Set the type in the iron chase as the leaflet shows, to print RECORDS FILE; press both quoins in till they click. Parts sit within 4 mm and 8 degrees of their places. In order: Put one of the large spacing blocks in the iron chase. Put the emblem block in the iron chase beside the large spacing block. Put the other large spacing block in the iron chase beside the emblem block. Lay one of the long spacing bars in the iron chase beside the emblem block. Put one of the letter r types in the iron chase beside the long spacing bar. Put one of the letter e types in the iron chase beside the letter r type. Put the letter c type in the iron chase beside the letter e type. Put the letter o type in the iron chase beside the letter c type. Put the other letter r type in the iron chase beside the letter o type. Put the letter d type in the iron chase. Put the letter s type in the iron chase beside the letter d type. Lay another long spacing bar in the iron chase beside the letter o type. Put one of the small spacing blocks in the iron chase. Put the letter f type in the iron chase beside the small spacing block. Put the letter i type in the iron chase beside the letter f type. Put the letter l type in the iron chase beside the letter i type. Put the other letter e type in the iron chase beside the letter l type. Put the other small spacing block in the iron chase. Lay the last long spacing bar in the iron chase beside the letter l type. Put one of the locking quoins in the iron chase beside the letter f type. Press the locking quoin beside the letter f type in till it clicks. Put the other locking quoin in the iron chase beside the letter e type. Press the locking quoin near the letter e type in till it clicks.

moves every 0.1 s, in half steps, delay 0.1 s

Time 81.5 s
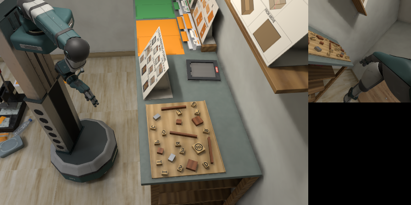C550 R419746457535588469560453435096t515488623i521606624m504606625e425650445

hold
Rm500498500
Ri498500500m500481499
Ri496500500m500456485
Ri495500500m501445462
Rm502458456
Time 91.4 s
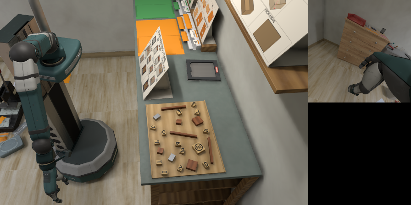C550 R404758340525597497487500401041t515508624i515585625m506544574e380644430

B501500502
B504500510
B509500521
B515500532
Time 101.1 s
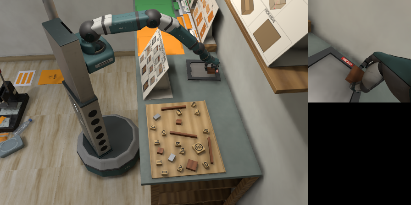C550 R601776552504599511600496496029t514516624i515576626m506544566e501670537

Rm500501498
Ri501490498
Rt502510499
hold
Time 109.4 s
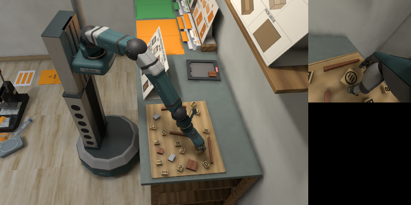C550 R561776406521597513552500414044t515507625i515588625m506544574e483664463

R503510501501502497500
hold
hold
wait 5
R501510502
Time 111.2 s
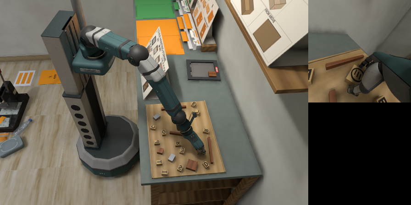C550 R563784407524596514550500413044t515506625i515588625m506544574e485672463

Ri500495500
Rt500504500i500495500
Ri500495500
Rt500503500i500495500
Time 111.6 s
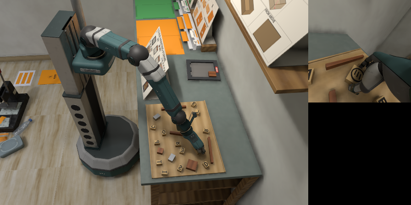C550 R563784407524596514550500413035t515512625i515581625m506544574e485672463

Rt500499500i500499500
Rt500503500i500496500m500500499
Rt500505500m500500497
Rt500506499i500495499
Ri501494499m500500497
Rm500500497
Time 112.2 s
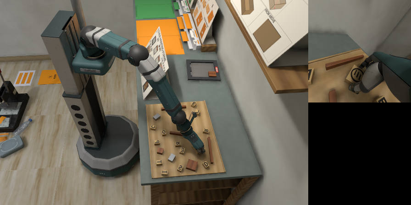C550 R563784407524596514550500413034t515513624i515579625m506544571e485672463

Rm500500497
Rt500506500i500495500m500500497
R502500499
R500502500504508494500
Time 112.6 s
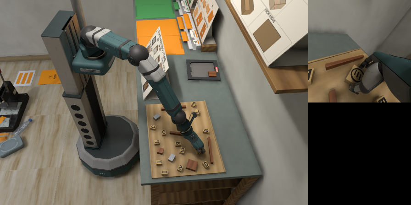C550 R563784407524596514550500413034t515513624i515579625m506544567e485672463

R496502500510524480500
R494504501514534469500
R492506502514536464500
R492506502512534461500
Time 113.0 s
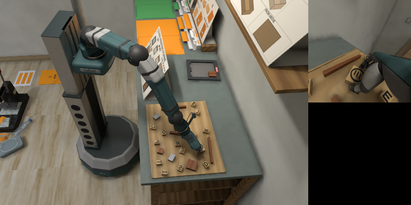C550 R563784407542590514533499406033t515513624i515579625m506544567e485672463

R492506502510530460500
R493508503508528456500
R493510503507526454500
R495508503504518462500
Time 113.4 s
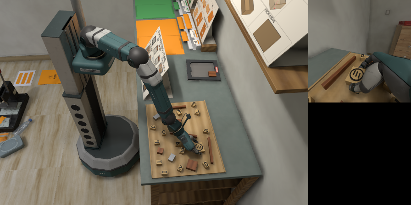C550 R563785407570571508511500401033t515513624i515579625m506544567e485675462

R498506501502508481500
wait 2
Rt501504500i501496500
Rt500501500i500498500
Rt500499500i500501500
R500500500t500497500i500503500
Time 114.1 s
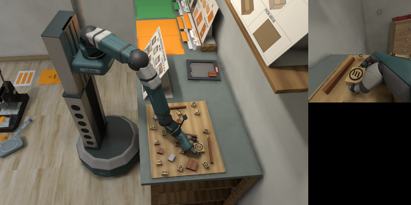C550 R563785407579562504505500400034t515512624i515580626m506544567e485679462

Rt500495500i500505500
Rt500495500i500506500m500500503
Rt500497500i500504500m500500505
Rt500499500m500500506
hold
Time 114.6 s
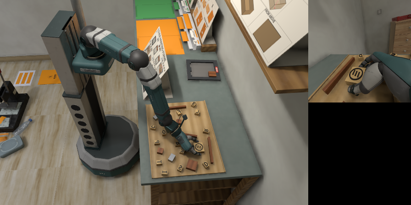C550 R563785407578562504505500400042t515507624i515586626m506543570e485679462

hold
R500472500t500503500i500498500m500500501
R500448500499498503500t500506500i500495500m500500498
R503450501496488524500t500502500i500498500m500500501
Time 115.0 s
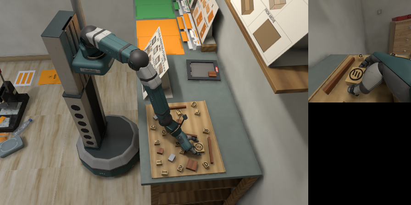C550 R563783407579562504505500400042t515508624i515586626m506544573e485677462

R507470501496476546500t500499500i500501500
R512484503490464558500
R511490504485454561500
R509492505480448556500
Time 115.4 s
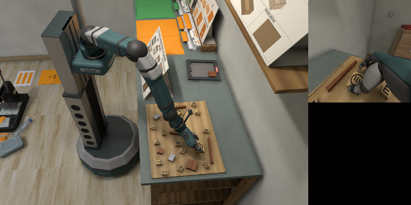C550 R563777408557581512521499402039t515509624i515584626m506543574e484666463

R510492506478444551500
R510496506475440545500
R508498507471438541500
R507498510467436534500
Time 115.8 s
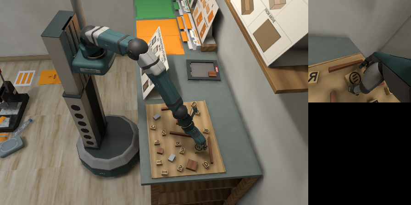C550 R563776409516598511559499419040t515509624i515585626m506544574e485665465

R506498513463434529500
R504500513460436524500
R502502514457436521500
R501502515452438516500
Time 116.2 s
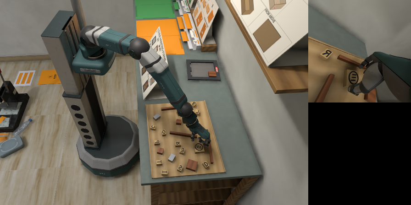C550 R564776410494599486590499456040t515509624i515585626m506544574e486665467

R500502513447442510500
R497508512447450505500
R495518509453460503500
R497528499469476500500
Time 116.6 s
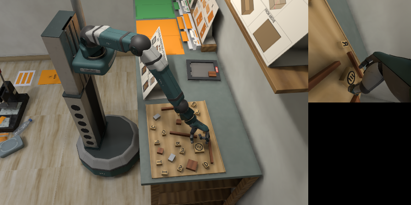C550 R564776412500586448600499498040t515509624i515585626m506544574e488663469

R500534491487492500500
R501532484496500500500
R501528484497500499500
R500516491
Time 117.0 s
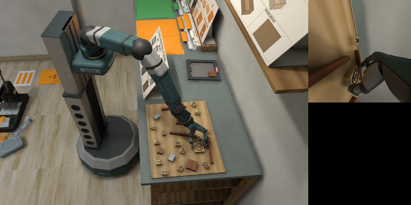C550 R564782410505577436600500509040t515509624i515585626m506544574e489669469

R500504496
hold
R500500500
Rt500505500i500496500
hold
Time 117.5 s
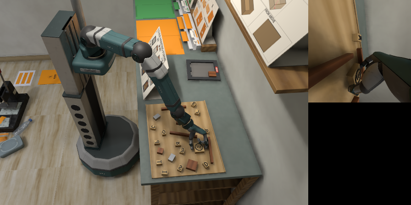C550 R564784408505576436600500509040t515509624i515585626m506544574e489672468

Ri500496500
Rt500504500i500495500
Ri500495500
Rt500503500i500495500
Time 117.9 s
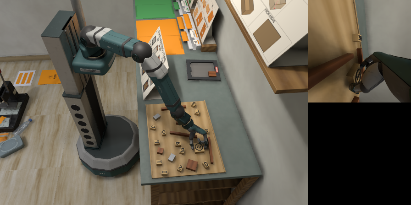C550 R564784408505576436600500509033t515514624i515580626m506544574e489672468

Rt500499500i500499500
Rt500503499i500496499m500500499
Rt500505499i500495499m500500497
Rt500506499i500495499
Rt500506500i500495500m500500497
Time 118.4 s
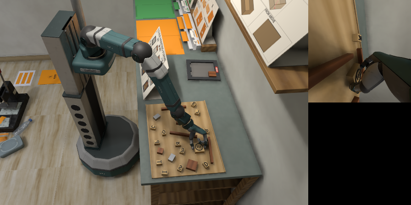C550 R564784408505576436600500509030t515515624i515576625m506544573e489672468

Rm500500497
Rm500500497
Ri501494499m500500497
R500500500
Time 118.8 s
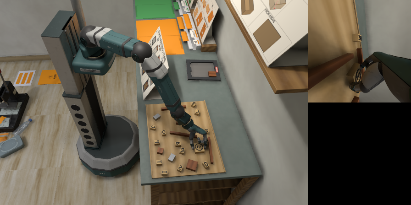C550 R564784408505576436600500509030t515515624i515577626m506544569e489672468

R500502500503502501500
R501500497518512500500
R502498495533526500500
R503498492539532499500
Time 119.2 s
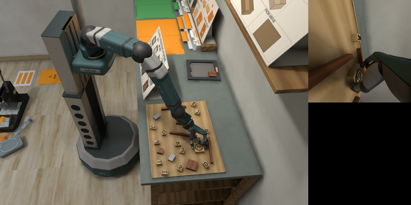C550 R564784408503580440600500505030t514515624i515576625m506544567e489672468

R501498493541536498500
R502498495538538495500
R502500495536540492500
R501500493532542489500
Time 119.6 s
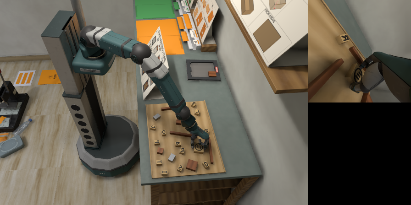C550 R564784408493594466598500479030t514515624i515576625m506544567e488673466

R499500494530542488500
R497500495529542486500
R497500495527544483500
R497502493524544482500
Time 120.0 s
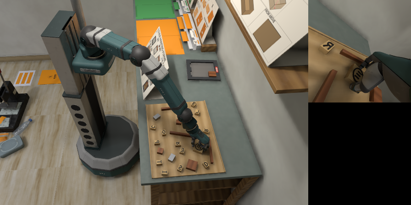C550 R564784408495599491586500449030t514515624i515576625m506544567e487675465

R496502495524542480500
R494502496523542478500t502505500i500495500m500501499
R494502496520540477500
R496500497511524486500
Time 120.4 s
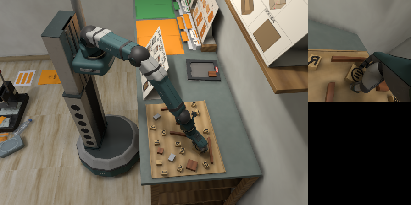C550 R564785407510599509565500424030t514515624i515576625m506544567e486674464

R497498499504508494500
R500484500
R500468500499498503500
R503454501492484511500
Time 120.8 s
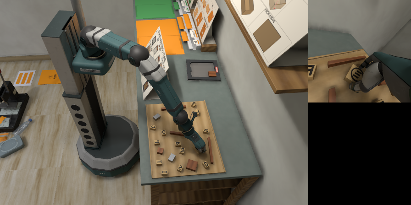C550 R564784407518598512556500417030t516515625i515576626m506545566e485672463

R502450495486472518500
R497442457489484514500
R489438423496502506500
R491458440
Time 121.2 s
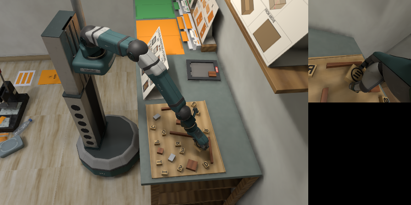C550 R563773403508599507566500425030t516515625i515576626m506545566e484667463

R496486478
Rt500506499
R500500500
B499500500
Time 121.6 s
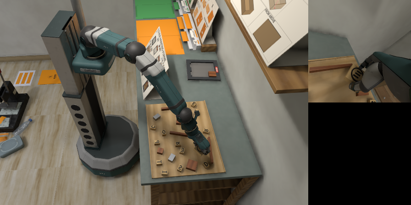C550 R562768396508599507564500423030t516515625i515576626m506545566e482667461

B492500507
B479500520
R497496504 B464499536
R495494504499500498500 B453498548
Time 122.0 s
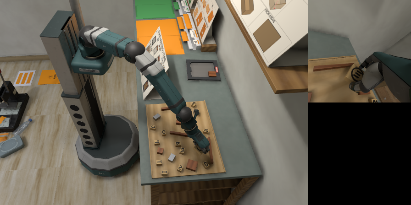C550 R562768400507599507566501425030t516515624i515576626m506545566e480667464

B445497555
Rt499505499 B442497557
R500500500 B442497555
B447498550
